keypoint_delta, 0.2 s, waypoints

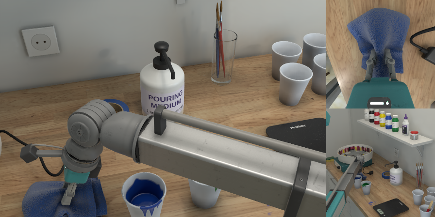R -204 628 478, -39 92 -8, -22 -1 98, 16. Camera 1584, -1 65 76, 100 1 0

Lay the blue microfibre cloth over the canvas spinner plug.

R500471500498500507501501492
